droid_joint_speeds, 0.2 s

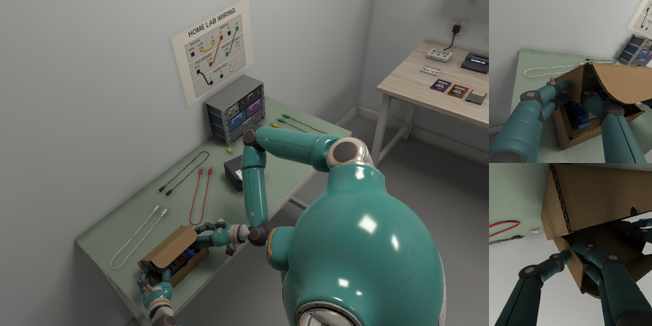R joints 83 41 -112 123 -14 -97 47, 489 -90 88, 96 8 -26, -2 97 22, 0, tips 0 -6 145, 12 10 147, -12 9 147. L joints 24 8 -1 101 57 -54 56, 554 63 90, 64 -72 -27, -70 -69 20, 1, tips 0 11 146, 12 -7 147, -12 -8 147. Torso joints 474. Base. Camera 12 481 1077, 30 -65 -70, -94 -32 -9

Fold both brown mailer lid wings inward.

[0.00, 0.00, 0.00, 0.00, 0.00, 0.00, 0.00, 1.00, 0.000, 0.000, 0.000, 0.000, 0.000, 0.000, 0.000, 0.000, 0.000, 0.01, 0.00, 0.00, -0.01, 0.02, -0.01, -0.01, 0.96, 0.000, 0.021, 0.004, 0.000, -0.018, 0.002, 0.000, -0.018, 0.002, 0.000, 0.000, 0.000, 0.00]
